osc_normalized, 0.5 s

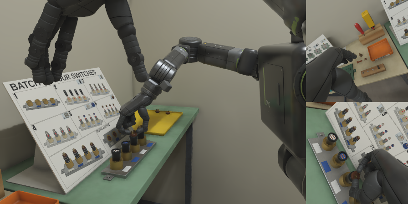R 494 -68 63, 1 0 -100, 93 36 1, 9, tips 18 30 107, 18 63 108, 6 45 63, -10 43 56, -22 42 51. L 439 371 311, 0 0 -100, -100 0 0, 96, tips 15 12 123, 21 -106 124, 4 -106 125, -13 -107 122, -28 -104 102. Base. Camera 324 672 343, 13 -97 -22, -99 -13 -2

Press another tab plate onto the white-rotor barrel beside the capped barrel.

[-0.007, 0.005, -0.060, 0.000, 0.000, 0.000, 1.00, 0.000, 0.000, 0.000, 0.000, 0.000, 0.000, 0.000, 0.000, 0.000, 0.000, 0.000, 0.000, 0.000, 0.000, 0.000, -0.005, 0.002, 0.002, 0.000, 0.000, 0.000, -1.00, 0.000, 0.000, 0.000, 0.000, 0.000, 0.000, 0.000, 0.000, 0.000, 0.000, 0.000, 0.000, 0.000, 0.000, 0.000, 0.000, 0.000, 0.000]
